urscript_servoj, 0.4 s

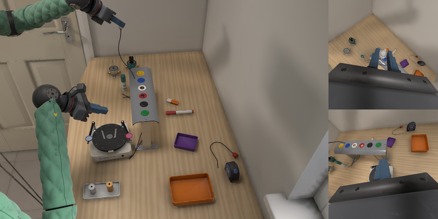R joints 16 25 -58 138 -23 -100 60, 537 -36 282, 81 -8 -58, -10 -99 -1, 0. L joints 38 44 -36 130 28 -95 61, 732 238 443, 71 3 -70, 15 -98 11, 21. Torso joints 924. Base. Camera 341 -825 1078, 35 61 -71, 88 -48 1
servoj([0.2751, 0.4403, -1.0057, 2.4126, -0.4055, -1.7499, 1.0412]) # right
rq_move(255) # right
servoj([0.6683, 0.7766, -0.6302, 2.2689, 0.4870, -1.6520, 1.0674]) # left
rq_move(205) # left
set_torso([0.924])
set_base([0.000, 0.000, 0.0000])

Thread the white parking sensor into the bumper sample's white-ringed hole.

servoj([0.6958, 0.7721, -0.6988, 2.2599, 0.3703, -1.5297, 0.9511]) # left
rq_move(255) # left
set_base([0.000, 0.000, 0.0002])
